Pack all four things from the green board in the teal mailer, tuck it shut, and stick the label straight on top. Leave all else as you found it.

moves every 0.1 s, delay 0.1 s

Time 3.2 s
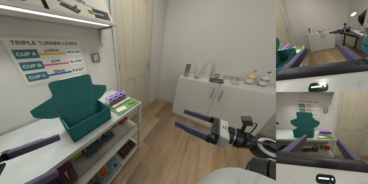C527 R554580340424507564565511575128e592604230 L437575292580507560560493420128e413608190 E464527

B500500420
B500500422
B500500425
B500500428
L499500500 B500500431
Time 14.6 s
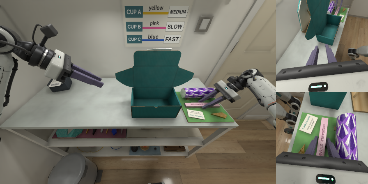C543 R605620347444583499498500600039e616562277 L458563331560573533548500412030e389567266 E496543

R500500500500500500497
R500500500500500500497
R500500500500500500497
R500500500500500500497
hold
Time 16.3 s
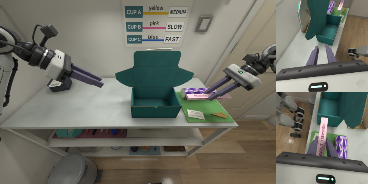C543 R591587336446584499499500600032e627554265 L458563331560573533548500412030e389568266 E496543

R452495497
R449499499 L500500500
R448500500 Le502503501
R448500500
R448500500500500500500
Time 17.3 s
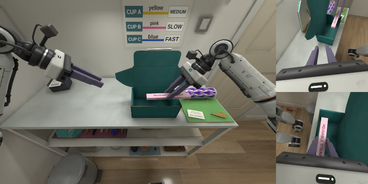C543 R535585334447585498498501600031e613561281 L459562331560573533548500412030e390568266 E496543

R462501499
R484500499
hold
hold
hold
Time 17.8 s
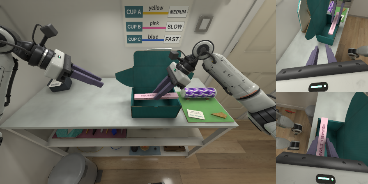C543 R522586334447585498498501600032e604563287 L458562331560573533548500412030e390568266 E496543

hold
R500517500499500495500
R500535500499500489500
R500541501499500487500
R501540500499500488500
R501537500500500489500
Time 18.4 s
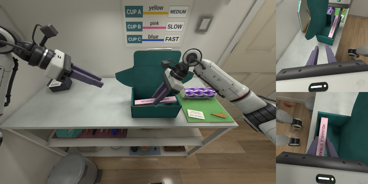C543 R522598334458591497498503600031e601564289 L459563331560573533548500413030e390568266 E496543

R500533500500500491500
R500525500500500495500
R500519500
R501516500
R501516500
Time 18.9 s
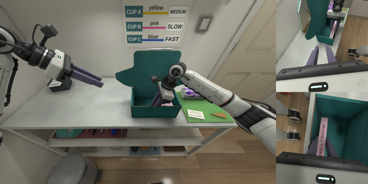C543 R522614334470595496498504600032e598568289 L458562331560573533548500412030e390568266 E496543

R500515500
R500515500
R500509500500500499500
hold
hold
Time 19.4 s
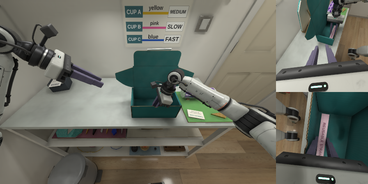C543 R522621334470595496498503600032e598571288 L458562331560573533548500412030e390568266 E496543

R500501500500500500505
hold
hold
hold
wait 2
R500487501500500502500
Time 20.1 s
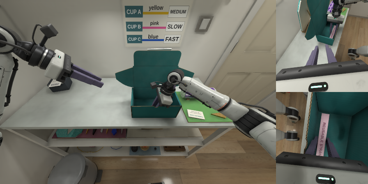C543 R523622334471596496498503600037e598571287 L458563331560573533548500412030e390568266 E496543

R499466503500500506500
R500452504501501509500
R501450504501502510500
R503457504501506509500
R506468502501511508500
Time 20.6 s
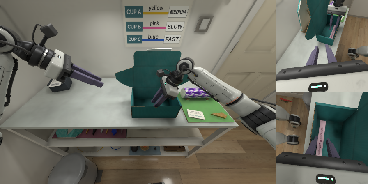C543 R523603335459591498500502600037e602566288 L458562331560573533548500412030e390568266 E496543

R509475502502514507500
R511479502502516506500
R513483501502517505500e518500484
R516486500502517504500e519499482
R521490500502517503500e521497479
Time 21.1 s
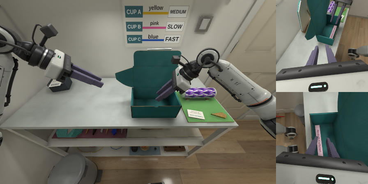C543 R528589336450585514527500596037e612563281 L458562331560573533548500412030e390568266 E496543

R525493499502517502500
R528496497501518502500
R530498496501518501500
R532500496501517501500
R532500496501517501500
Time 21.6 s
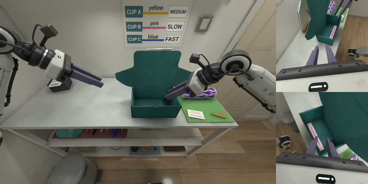C543 R542585335455583534558498582037e624560267 L458563331560573533548500412030e390568266 E496543

R532500495501518501500
R532500495501518501500
R533500496502517500500
R533500496501517500500
R532501496501518501500
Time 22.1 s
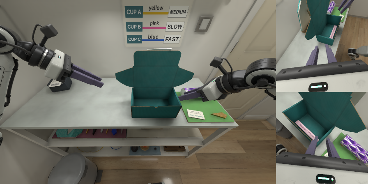C543 R560585333468581550582497558037e635549250 L458563331560573533548499412030e390568266 E496543

R530504496501518501500
R528508496501518500500
R525512497501518501500
R522516498501518501500
R520519498501518500500
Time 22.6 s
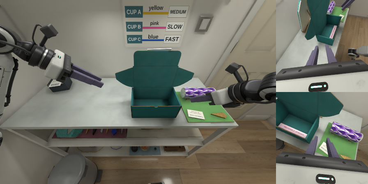C543 R576589331485579560597498526037e639533237 L458563331560573533548500412030e390568266 E496543

R518522499502518500500
R516525500502518501500
R515527500501518501500
R515528499501518501500
R511521499501514501500
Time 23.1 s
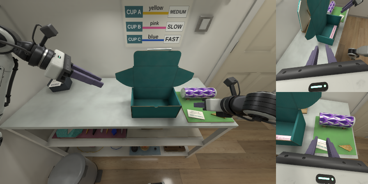C543 R586601331506577563600499492037e638538239 L458563331560573533548500412030e390568266 E496543

R505509500501507500500
R501502500
hold
hold
R500500500499500500540
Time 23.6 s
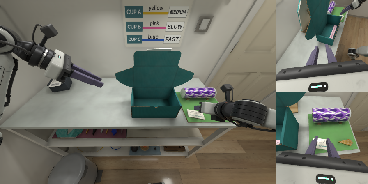C543 R589607331514576563598500479037e638544242 L459563331560573533548500412030e390568266 E496543

R500500500500500500540
R500500500500500500540
R500500499500500500540
R500499500500500500540
R500500500500500500540
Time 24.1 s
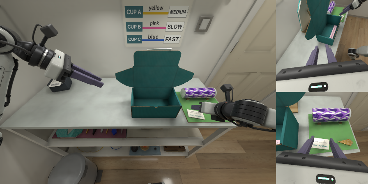C543 R589607331514577563598500479076e638544242 L458563331560573533548500412030e390568266 E496543

hold
hold
hold
hold
R500509500500499500500
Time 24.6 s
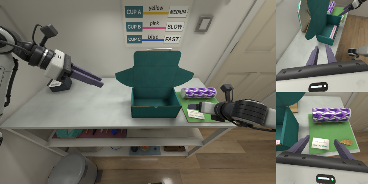C543 R589607331514577563598500479107e638544242 L458563331560573533548500412030e390568266 E496543

R500526501500498500500
R501532501
R500525501500499500500
R500513500
R500505499
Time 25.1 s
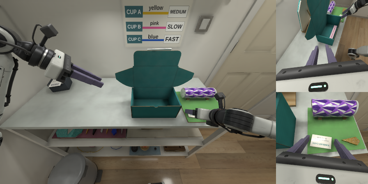C543 R589619331512577563598500481107e637548242 L458563331560573533548500412030e390568266 E496543

hold
hold
R500500500500500500497
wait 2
R500500500500500500497
hold
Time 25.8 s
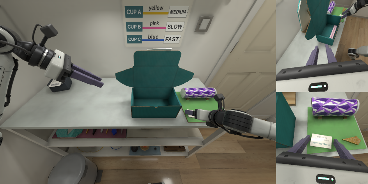C543 R589620331512577563598500481104e637549242 L458563331560573533548500412030e390568266 E496543

R500500500500500500497
hold
R500500500500500500497
hold
R500500500500500500497
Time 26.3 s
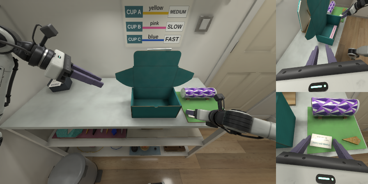C543 R589620331512577563598500481094e637549242 L458563331560573533548500412030e390568266 E496543

hold
R500500501500500500497
hold
R500500500500500500497
hold
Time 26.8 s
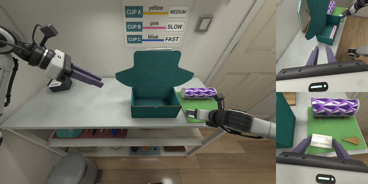C543 R589620331512577563598500481090e637549242 L459563331560573533548500412030e390568266 E496543

hold
R500498500
R500486500
R499472502
R496462507499498500500
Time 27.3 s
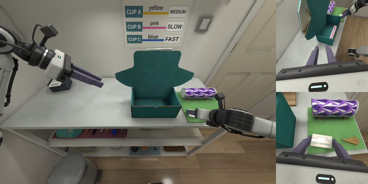C543 R589617331512577563598500481090e637547242 L458563331560573533548500412030e390568266 E496543

R493458512498496500500
R491456515499496500500
R488457516499496500500
R480465514499496500500
R471475512499496500500
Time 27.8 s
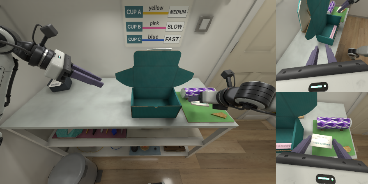C543 R585594337509578562599500487090e636548247 L459563331560573533548500412030e390568266 E496543

R462486510499497500500e477527543
R455495509499497500500e470526546
R451499508499497500500e465524545
R449501507
R449501507500497500500e464509538
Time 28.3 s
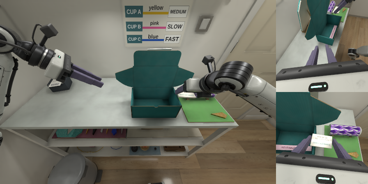C543 R563587342504580560600500494090e621563270 L458562331560573533548500413030e390568266 E496543

R449501506500497501500e469493535
R449500506500497501500e471482534
R449500506499496500500e470478532
R449501507499497501500e465481529
R453501506499497501500e465486524
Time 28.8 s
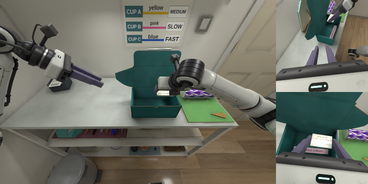C543 R534587346501580559600499499090e602559290 L459562331560573533548500413030e390568266 E496543

R471501503e480492513
hold
hold
hold
R500516502495500500500
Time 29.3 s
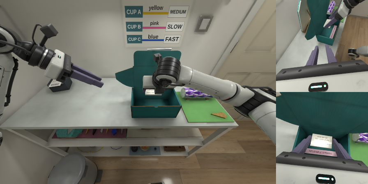C543 R521588347499581559600500501090e593555297 L458562331560573533548500412030e390568266 E496543

R500533504491500500500
R500539504489500500500
R500538504489500500500
R500538504490500500500
R500537503490500501500
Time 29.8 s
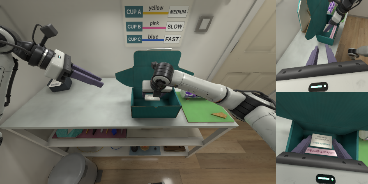C543 R521604349500589545600500501090e591560296 L458562331560573533548500413030e390568266 E496543

R501531502492500501500
R501524500494500500500
R500516497497499500500
R499510494
R500508493
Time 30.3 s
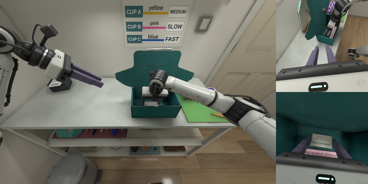C543 R522619349499595532600500502090e589565295 L458563331560573533548500413030e390568266 E496543

R500508494
R500505496
hold
hold
hold
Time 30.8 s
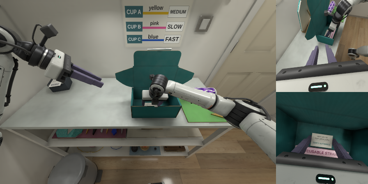C543 R522622347499594533600500502090e590567294 L458562331560573533548500412030e390568266 E496543

R500502500499501500510
hold
hold
hold
hold
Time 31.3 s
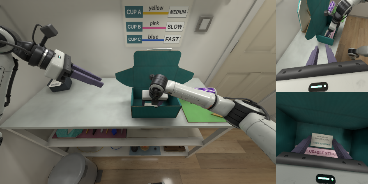C543 R521622347499594533600500501090e590567294 L459563331560573533548500412030e390568266 E496543

hold
hold
R501500500
R501487500503500500500
R500464501508500500500
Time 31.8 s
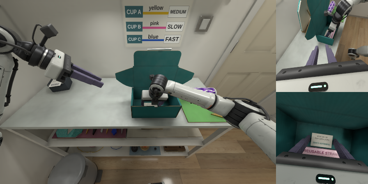C543 R522622347500595533600500501100e590567294 L459563331560573533548500412030e390568266 E496543

R501448501511500500500
R503445501512500500500
R508447500512501500500
R517451500513502500500
R528462498511502499500
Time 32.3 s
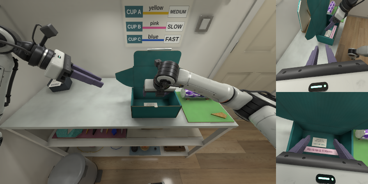C543 R524594347499585553600500500100e594559295 L459562331560573533548500412030e390568266 E496543

R540478493507502499500
R548490490504502500500
R552497488
R552500488501501500500
R552501488501502499500
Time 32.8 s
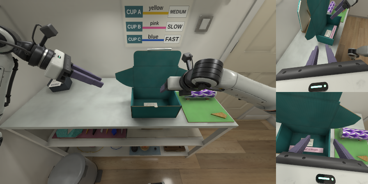C543 R549585343501579562600500497100e614554282 L458562331560573533548499412030e390568266 E496543

R553500488
R553500487500502500500
R553501487501502500500
R553501487
R553500488501501500500
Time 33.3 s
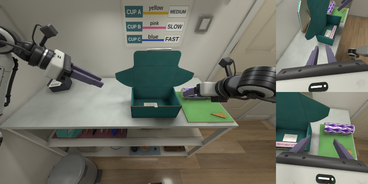C543 R578585336504577563600500494100e635544253 L458562331560573533548499412030e390568266 E496543

R553500488501502500500
R551505489e501472450
R548512491501502500500
R544521494
R539531496501502500500
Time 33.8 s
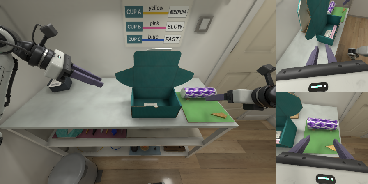C543 R606589330505576565600500492100e638527223 L458562331560573533548499412030e390568266 E496543

R536537498502503500500
R535540499502503499500
R526532499
R511516500
R502503500
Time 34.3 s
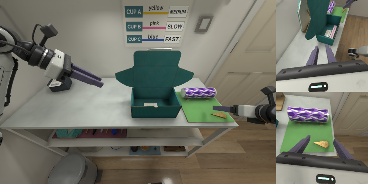C543 R623607330508575566599500488100e638524220 L458562331560573533548500412030e390568266 E496543

hold
hold
R500517501500500500506
R500532502
R500530502
R500519500
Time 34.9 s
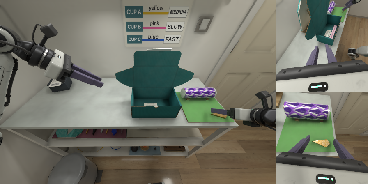C543 R624614330508575566599500488100e638527223 L459562331560573533548500412030e390568266 E496543

R500508499
R500502500
hold
hold
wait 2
R500500500500500500497
